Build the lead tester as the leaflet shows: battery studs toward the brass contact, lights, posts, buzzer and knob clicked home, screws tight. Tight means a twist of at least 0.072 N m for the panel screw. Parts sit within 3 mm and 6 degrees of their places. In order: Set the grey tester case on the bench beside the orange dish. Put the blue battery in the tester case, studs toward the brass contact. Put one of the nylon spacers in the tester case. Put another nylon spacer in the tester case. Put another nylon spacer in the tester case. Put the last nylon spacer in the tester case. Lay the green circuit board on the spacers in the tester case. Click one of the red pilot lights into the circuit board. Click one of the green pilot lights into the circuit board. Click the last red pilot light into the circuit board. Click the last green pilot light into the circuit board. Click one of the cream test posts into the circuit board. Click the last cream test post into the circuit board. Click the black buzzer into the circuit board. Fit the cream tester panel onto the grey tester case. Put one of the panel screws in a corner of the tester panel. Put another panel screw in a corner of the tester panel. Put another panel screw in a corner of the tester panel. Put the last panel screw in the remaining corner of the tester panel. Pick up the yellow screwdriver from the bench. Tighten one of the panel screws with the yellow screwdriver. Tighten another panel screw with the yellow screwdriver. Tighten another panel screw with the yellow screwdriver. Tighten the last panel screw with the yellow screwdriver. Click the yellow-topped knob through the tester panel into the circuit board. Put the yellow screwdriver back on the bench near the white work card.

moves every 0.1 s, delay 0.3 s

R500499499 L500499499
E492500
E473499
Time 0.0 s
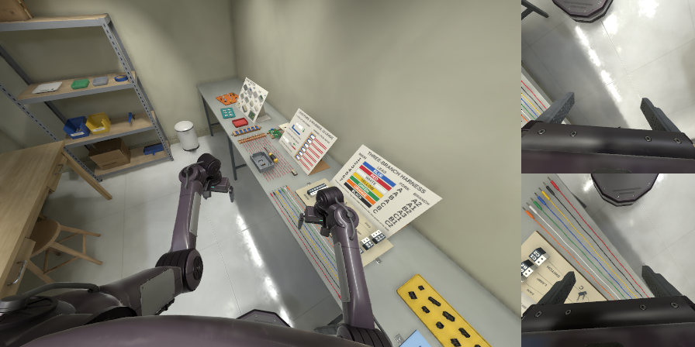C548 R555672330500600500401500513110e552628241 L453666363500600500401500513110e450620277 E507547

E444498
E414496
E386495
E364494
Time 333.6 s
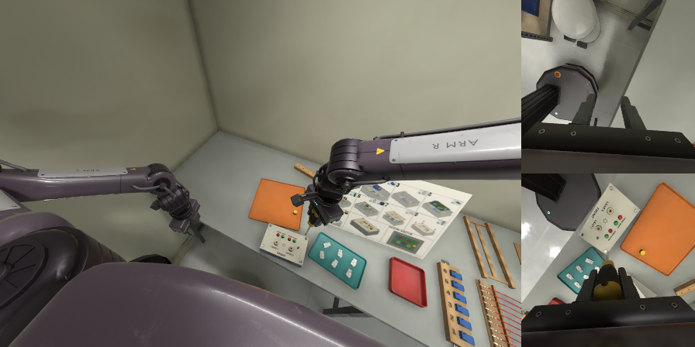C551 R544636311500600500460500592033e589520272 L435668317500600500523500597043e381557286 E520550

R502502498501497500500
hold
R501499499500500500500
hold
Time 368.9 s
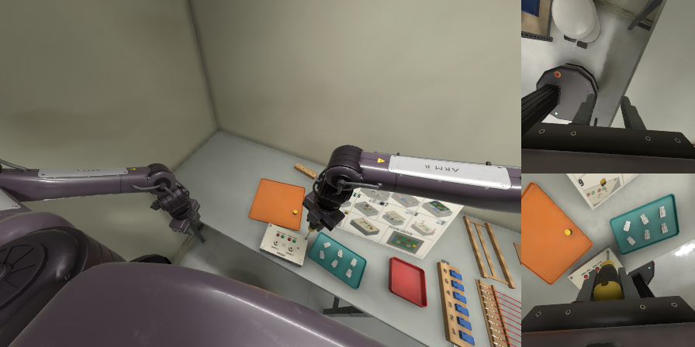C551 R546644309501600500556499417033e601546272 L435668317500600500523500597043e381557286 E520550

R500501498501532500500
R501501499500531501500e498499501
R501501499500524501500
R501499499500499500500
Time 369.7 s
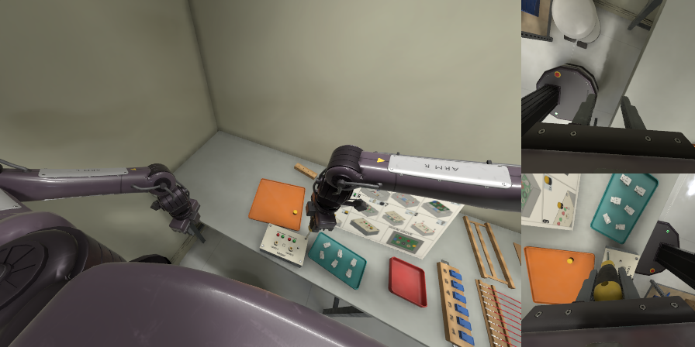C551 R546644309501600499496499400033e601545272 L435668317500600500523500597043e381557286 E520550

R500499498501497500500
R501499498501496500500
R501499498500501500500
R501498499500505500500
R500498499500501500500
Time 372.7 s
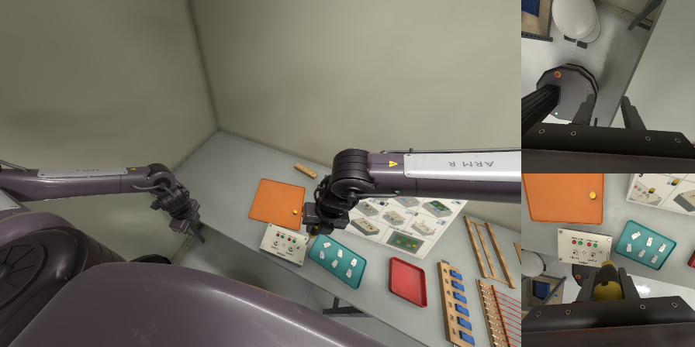C551 R543637301501600501600499498033e599532270 L435668317500600500523500597043e381557286 E520550

R498499488500443500500e492487499
R497499488500443500500e490488500
R497498489500444500500e490487500
R496498489500444500500e490488500
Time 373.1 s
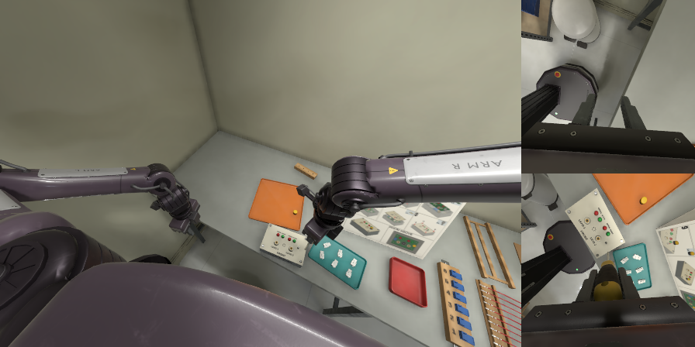C551 R541637297500600501566499575033e596525269 L435668317500600500523500597043e381557286 E520550

R497499489500444500500e490488499
R498499489500447500500e489488499
R498499491500456500500
R499500493500465500500
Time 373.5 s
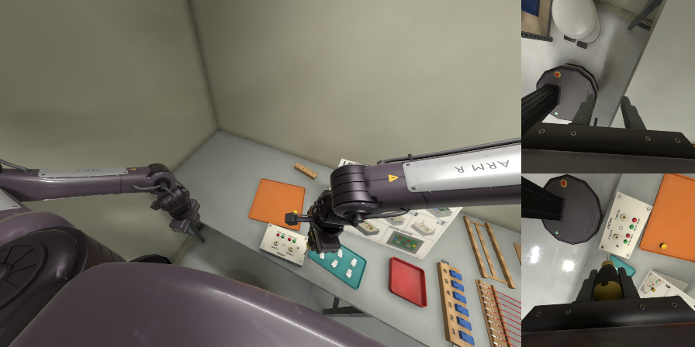C551 R539636292500600501474499596033e591518269 L435668317500600500523500597043e381557286 E520550

R500502496500478500500
R500504497500490500500
hold
hold
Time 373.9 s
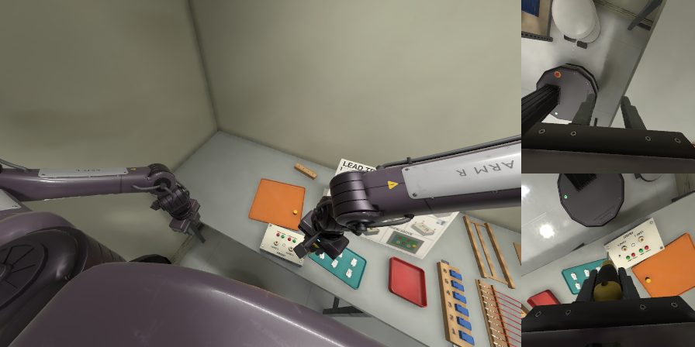C551 R538637289500600501430500571033e588515269 L435668317500600500523500597043e381557286 E520550

R500499498500500500500
hold
R500500499500502500500
R499501499500512501500
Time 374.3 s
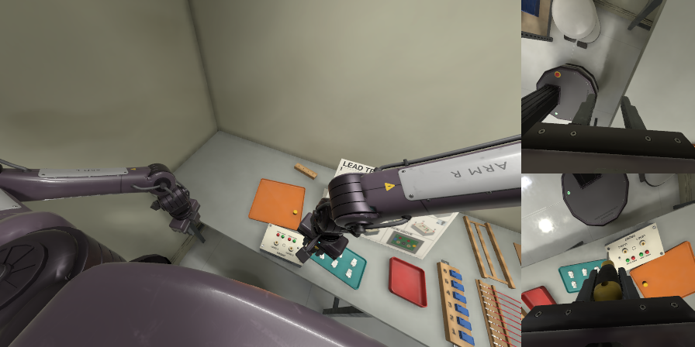C551 R538638289500600500426500567033e588515269 L435668317500600500523500597043e381557286 E520550

R497503498499522501500
R498504498499526501500
R500505498500525500500
R501505498501516500500
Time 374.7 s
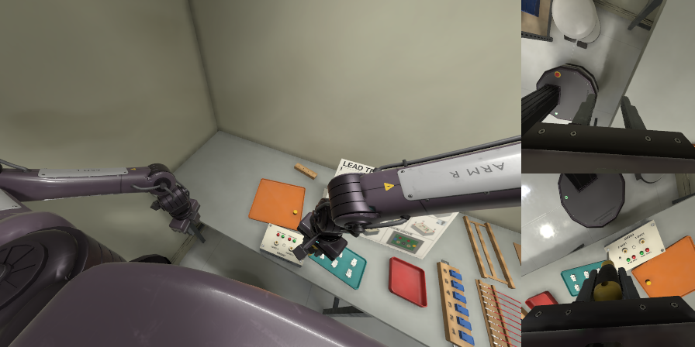C551 R538638289499600500435500576033e588516270 L435668317500600500523500597043e382557286 E520550

R501505499
R500505498
R500504498500504500500
R501502499500524500500
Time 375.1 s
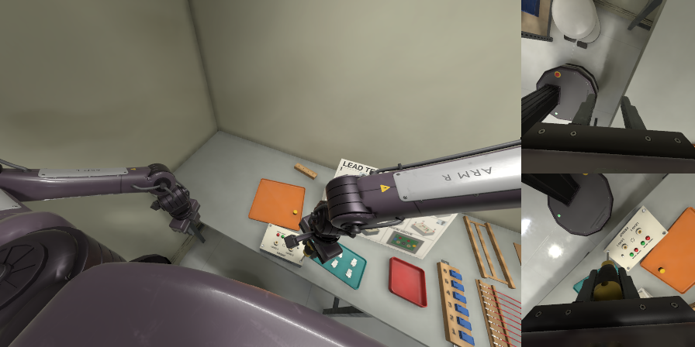C551 R537641289499600500460499592033e590520271 L435668317500600500523500597043e381557286 E520550

R501501499500544501500e507510500
R501501499500553501500
R500501499500555500500
R500501499500556500500
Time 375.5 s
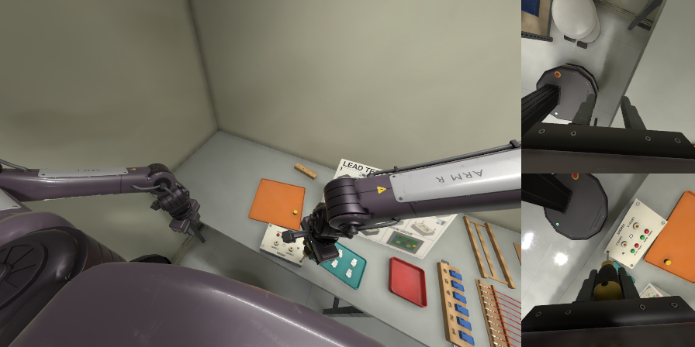C551 R537642289499600500485499599033e591523272 L435668317500600500523500597043e382557286 E520550

R501501499500556501500e508513500
R501501499500556501500
R500500499500556500500
R500500499500555500500
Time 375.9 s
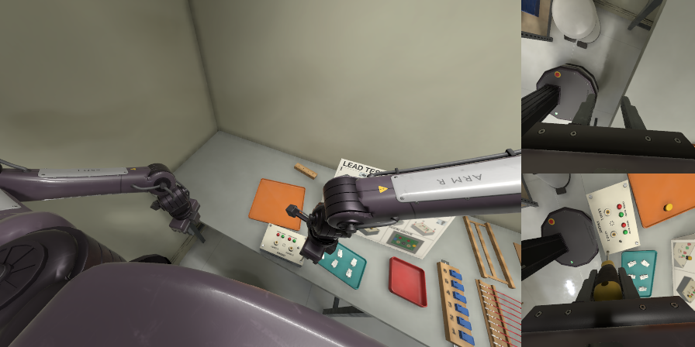C551 R537642289500600501564499577033e594528272 L435668317500600500523500597043e381557286 E520550

R501500499500555500500e505512500
R501500498500556500500
R500500498501556500500
R500500498500555500500e504510500
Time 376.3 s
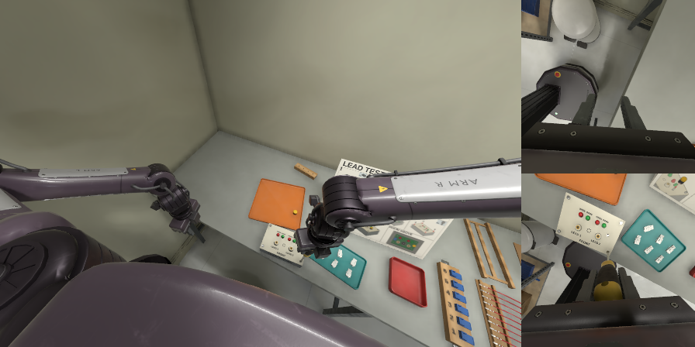C551 R537643289501600501600499502033e597534272 L435668317500600500523500597043e381557286 E520550

R501500499500555500500
R501500499500555500500
R501500499500556500500
R501500499500556500500e502510500
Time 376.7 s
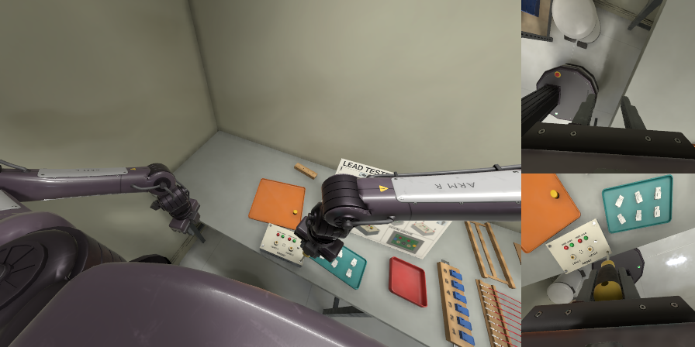C551 R537642289501600500567499426033e599539272 L435668317500600500523500597043e381557286 E520550

R501500499500555500500
R500500498500555500500e498500501
R500500498500555500500e497496501
R500500498500555500500
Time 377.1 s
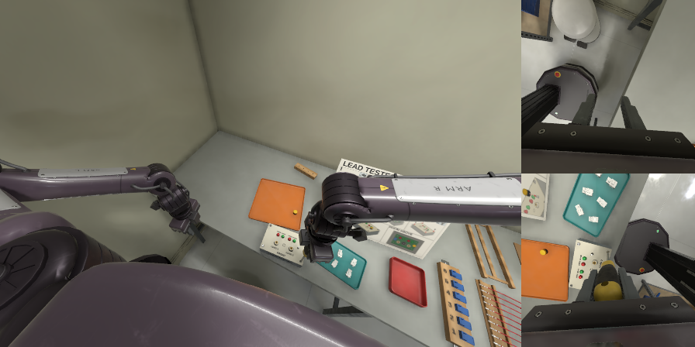C551 R537643289501600499487499401033e602544272 L435668317500600500523500597043e381557286 E520550

R500500499500552500500
R501500499500532500500
R501500499500511500500
hold
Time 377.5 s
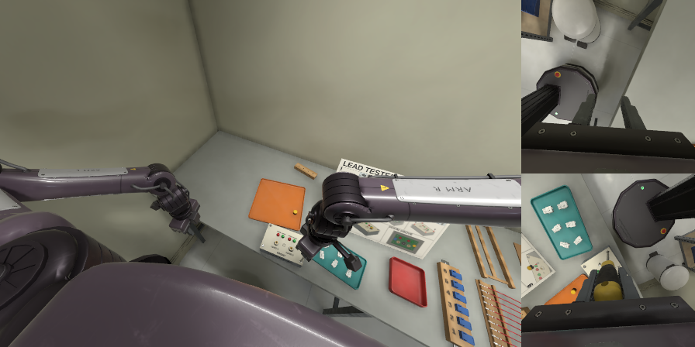C551 R537643288501600499417500444033e602545271 L435668317500600500523500597043e381557286 E520550

hold
R501496498
R501493498500496500500
R501495499500476500500e497489501
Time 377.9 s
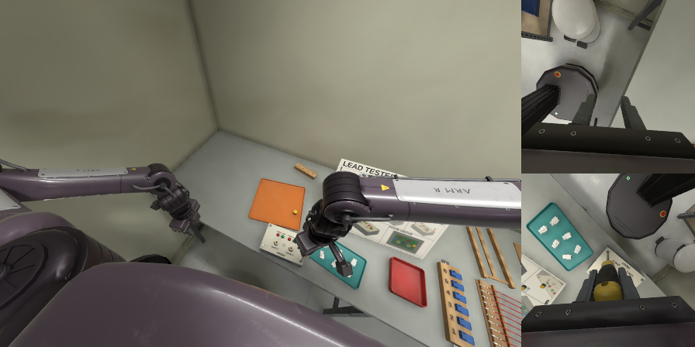C551 R537643289500600499408500460033e603547271 L435668317500600500523500597043e381557286 E520550

R500498499500455500500e494487503
R500498499500446500500
R500499499500445500500
R501499499500445501500e495489501
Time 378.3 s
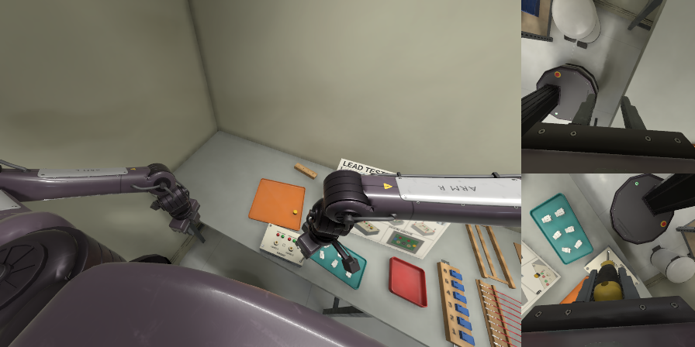C551 R537641289501600499422500438033e602545271 L435668317500600500523500597043e381557286 E520550

R501499498500445501500
R501499499501445500500
R501500499501445500500e494488501
R500499499500445500500
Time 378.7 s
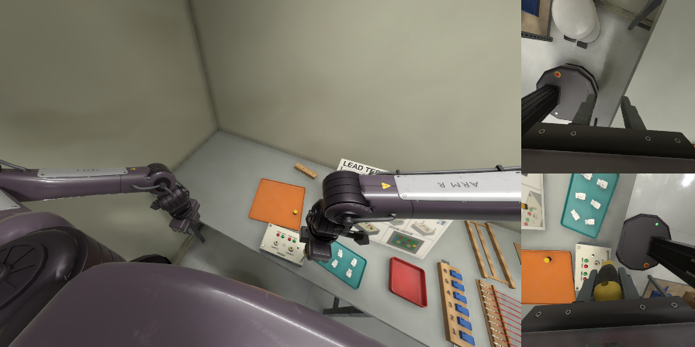C551 R537641289501600499495499400033e601540272 L435668317500600500523500597043e381557286 E520550

R500499498500444500500
R501499498500444500500e495488500
R501499499501445501500
R501499499500445501500
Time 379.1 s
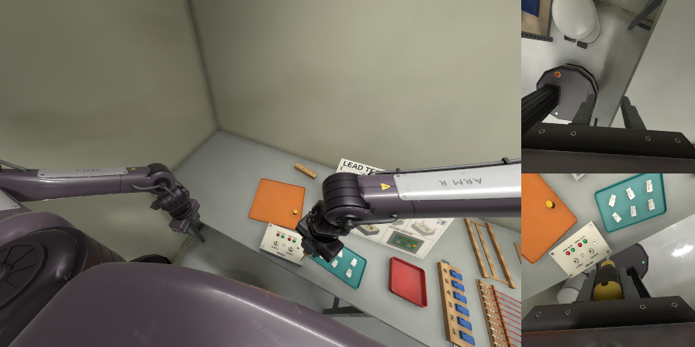C551 R537641289501600500572499430033e598535272 L435668317500600500523500597043e381557286 E520550

R500499499500445500500e493486500
R500499499501445500500
R500500498501444500500
R500500498500444500500e492488500
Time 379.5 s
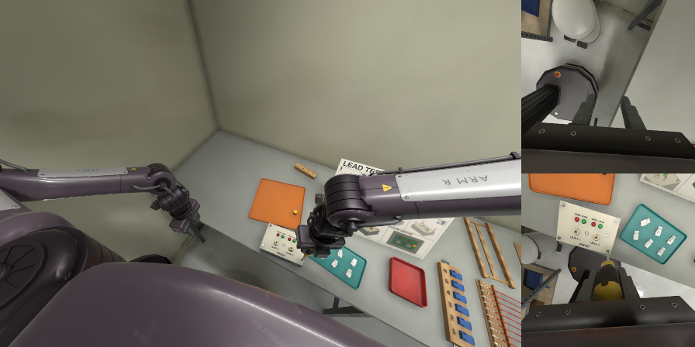C551 R537641289500600501600500509033e596530272 L435668317500600500523500597043e381557286 E520550

R501499499500445500500
R501499499500445500500
R500499498500444501500e489487499
R501499498500445500500
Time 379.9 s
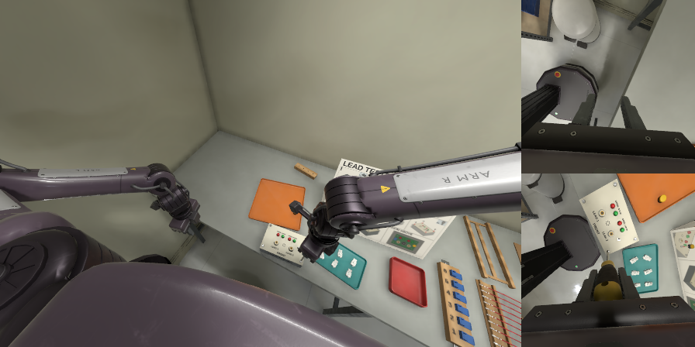C551 R537641289500600501558499581033e593524272 L435668317500600500523500597043e381557286 E520550

R501500499500449500500
R500503499500468500500
R501505499500493500500
R501504499500522500500
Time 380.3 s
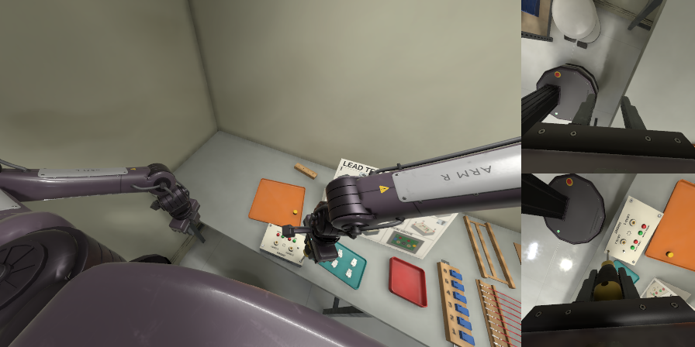C551 R537641289499600500478500598033e588518271 L435668317500600500523500597043e381557286 E520550

R501501498500545500500
R501500498500554500500e510512501
R501500498500555500500
R500500499500555500500
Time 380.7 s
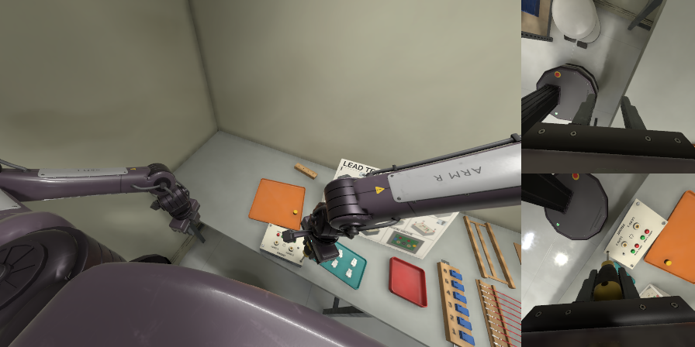C551 R537643289499600500485500599033e587519272 L435668317500600500523500597043e381557286 E520550

R500500499500556500500
R501500499500556500500e508512501
R501500499500555501500
R501500499500555500500
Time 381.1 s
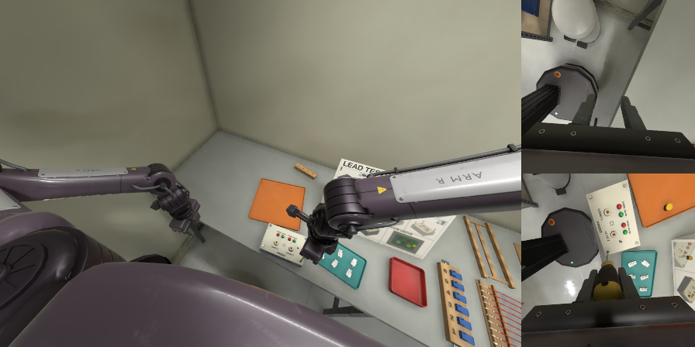C551 R537643289500600501564499577033e592525272 L435668317500600500523500597043e381557286 E520550

R500500499500556500500e505512501
R501500499500556500500
R500500498500555500500
R500500498500555500500e503512501
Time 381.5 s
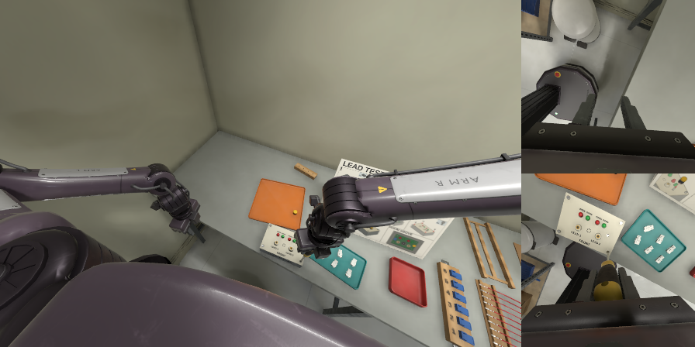C551 R537643289501600501600499501033e596531272 L435668317500600500523500597043e381557286 E520550

R501500498500555500500
R501500499500556500500
R501500499500556500500e503511500
R501500499500555500500
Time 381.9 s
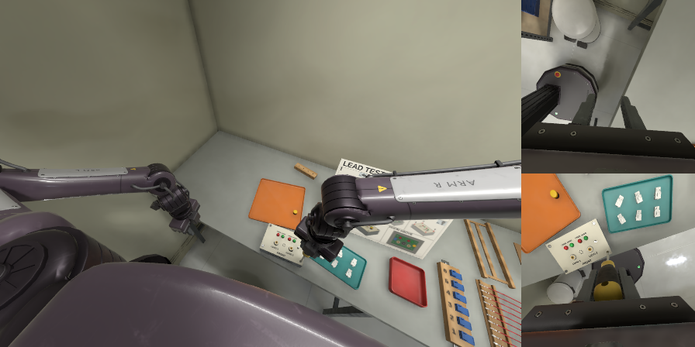C551 R537643289501600500567499426033e598536272 L435668317500600500523500597043e381557286 E520550

R500500498500555500500
R500500498500556500500e504511499
R500500499500556500500
R500500499500555500500e503509499
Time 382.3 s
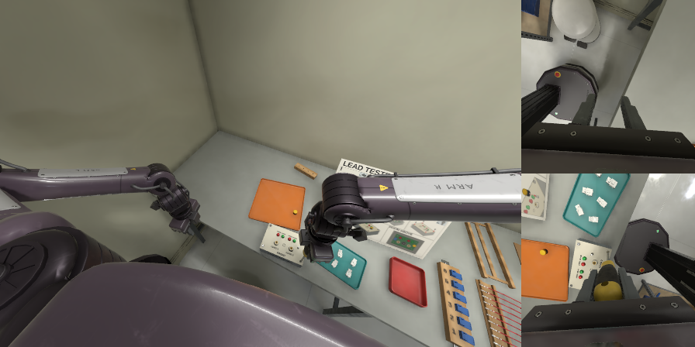C551 R537643289501600499487500401033e601541272 L435668317500600500523500597043e381557286 E520550

R501500499500551500500e499497500
R501500498500532500500
hold
R500500498500501500500
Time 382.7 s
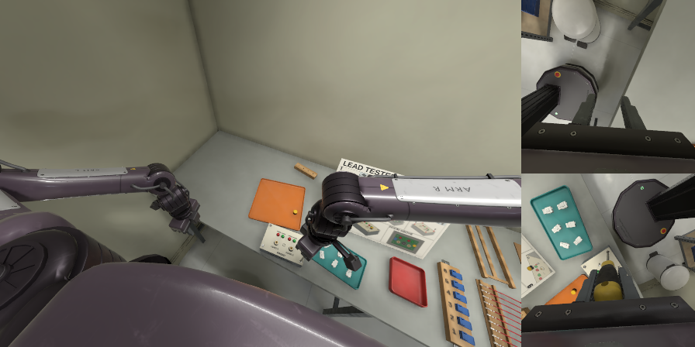C551 R537642289501600499417500444033e602545271 L435668317500600500523500597043e381557286 E520550

hold
R501499499
R501496499
R501494498500496500500
R500495498500476500500e498491501
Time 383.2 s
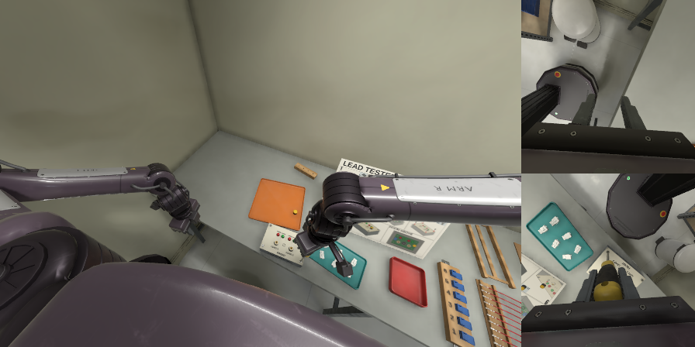C551 R537642289500600499408500460033e602544271 L435668317500600500523500597043e381557286 E520550

R500497499500455500500e493488503
R500498500501447500500
R501499499501445500500
R501499498500445500500e493487502
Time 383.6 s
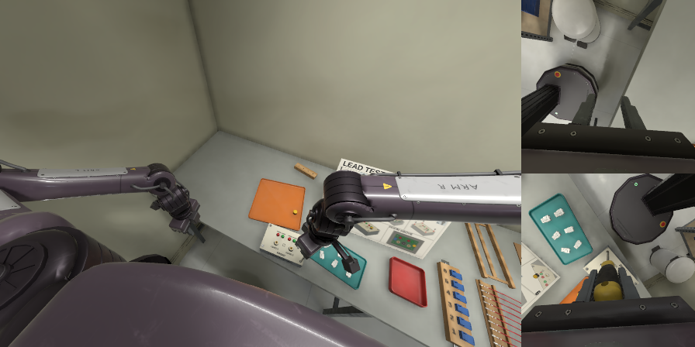C551 R537641288500600499422499438033e602543271 L435668317500600500523500597043e381557286 E520550

R501499498500445500500
R501499499500445500500
R500500499500445500500e494488501
R500500499500444501500
